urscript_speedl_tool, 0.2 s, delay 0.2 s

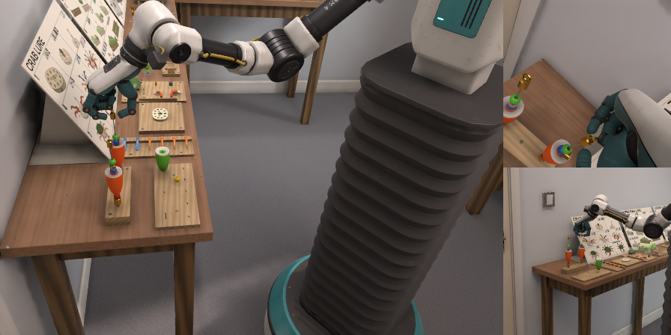R -246 509 764, 1 100 1, -94 1 -34, 10, tips 17 29 107, 18 65 108, 7 44 74, -10 40 66, -21 40 59. Base. Camera 691, 6 62 78, 100 -10 0

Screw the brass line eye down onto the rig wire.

speedl(in_tool([0.003, 0.005, 0.000, -0.02, 0.00, -1.67]), a=5)
rq_move(228)
set_thumb([0.000, 0.000, 0.000])
set_index([0.000, 0.000, 0.000])
set_middle([0.000, 0.000, 0.000])
set_ring([0.000, 0.000, 0.000])
set_little([0.000, 0.000, 0.000])
set_base([0.000, 0.000, 0.00])
